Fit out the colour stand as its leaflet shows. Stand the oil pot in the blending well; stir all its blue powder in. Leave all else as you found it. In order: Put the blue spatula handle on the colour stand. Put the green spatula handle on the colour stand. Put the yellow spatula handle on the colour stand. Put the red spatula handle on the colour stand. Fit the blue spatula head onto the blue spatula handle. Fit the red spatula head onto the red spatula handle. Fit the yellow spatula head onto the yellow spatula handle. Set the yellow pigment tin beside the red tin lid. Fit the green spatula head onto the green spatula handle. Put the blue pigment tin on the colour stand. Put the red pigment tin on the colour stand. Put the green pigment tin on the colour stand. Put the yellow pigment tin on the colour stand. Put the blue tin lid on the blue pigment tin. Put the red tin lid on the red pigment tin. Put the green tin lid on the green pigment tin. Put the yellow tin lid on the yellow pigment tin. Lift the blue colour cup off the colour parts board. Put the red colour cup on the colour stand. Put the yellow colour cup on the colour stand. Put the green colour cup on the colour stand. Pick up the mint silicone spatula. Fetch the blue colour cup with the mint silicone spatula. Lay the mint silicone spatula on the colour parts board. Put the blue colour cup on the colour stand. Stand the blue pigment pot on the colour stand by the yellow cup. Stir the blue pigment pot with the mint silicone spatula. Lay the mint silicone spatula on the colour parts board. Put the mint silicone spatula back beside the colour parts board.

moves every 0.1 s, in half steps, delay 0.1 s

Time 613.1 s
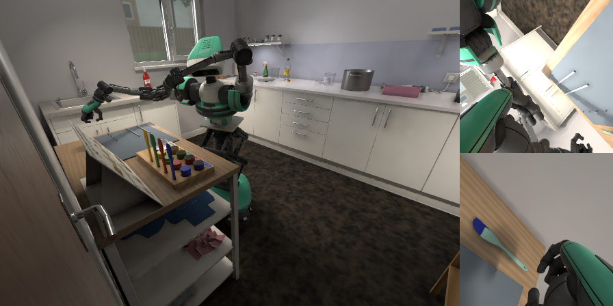C528 R298595540482597518426499433013t517527606i517567608m507543574r490540566l478539560e347573627 L394562530405531496491460409028t515474624i524431626m506432625r490460566l479461560e513509528

R522482531
R515490519
R507496510
hold
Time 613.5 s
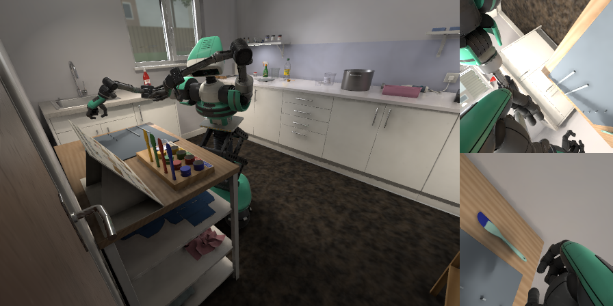C528 R301593545483597519426500433013t517527606i517567608m507543574r490540566l478539560e348572632 L394562530405531496491460409028t515474624i524431626m506432625r490460566l479461560e513509528

hold
hold
hold
hold
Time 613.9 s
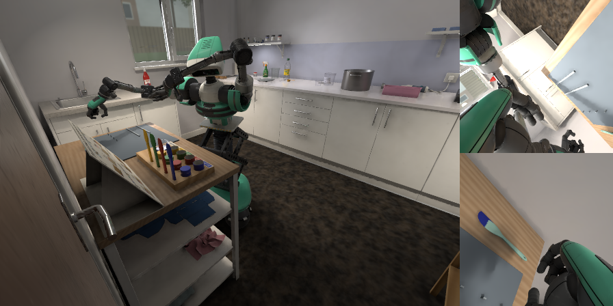C528 R301593545483597519426500433013t517527606i517567608m507543574r490540566l478539560e348572632 L394562530405531496491460409028t515474624i524431626m506432625r490460566l479461560e513509528

hold
hold
hold
hold
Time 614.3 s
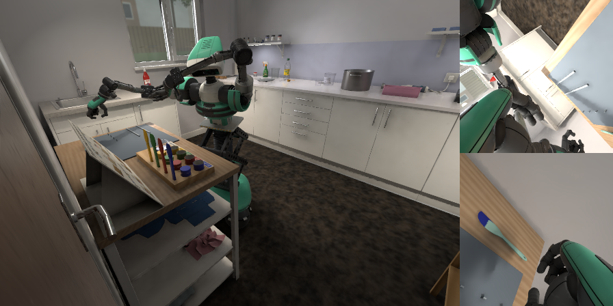C528 R301593545483597519426500433013t517527606i517567608m507543574r490540566l478539560e348572631 L394562530405531496491460409028t515474624i524431626m506432625r490460566l479461560e513509528

hold
hold
hold
hold
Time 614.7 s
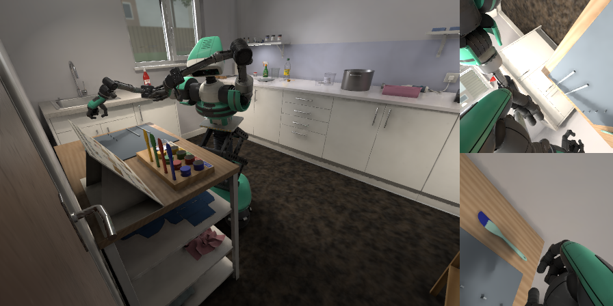C528 R301593545483597519426500433013t517527606i517567608m507543574r490540566l478539560e348572631 L394562530405531496491460409028t515474624i524431626m506432625r490460566l479461560e513509528

hold
hold
hold
hold
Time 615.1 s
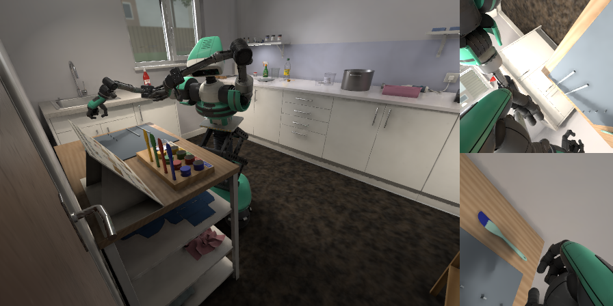C528 R301593545483597519426500433013t517527606i517567608m507543574r490540566l478539560e348572631 L394562530405531496491460409028t515474624i524431626m506432625r490460566l479461560e513509528

done
